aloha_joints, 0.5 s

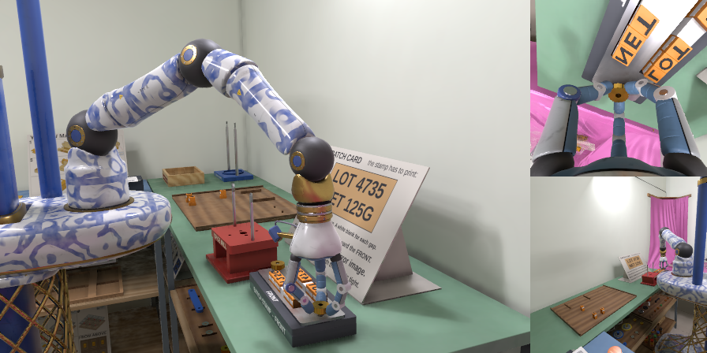R joints 40 59 -23 73 22 48 -65, 410 -475 60, 0 -8 -100, 100 -1 0, 22, tips 0 -18 144, 14 10 144, -18 11 146. Torso joints 579. Base. Camera 95 -1128 422, 32 93 -18, 94 -33 -3
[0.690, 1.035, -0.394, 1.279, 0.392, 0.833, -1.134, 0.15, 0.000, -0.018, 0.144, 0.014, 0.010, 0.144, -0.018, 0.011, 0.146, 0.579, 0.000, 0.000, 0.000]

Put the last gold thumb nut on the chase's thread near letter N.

[0.572, 1.164, -0.642, 1.131, 0.573, 1.032, -0.068, 0.05, -0.002, -0.003, 0.136, -0.010, 0.001, 0.129, 0.011, -0.006, 0.125, 0.579, 0.000, 0.000, 0.000]
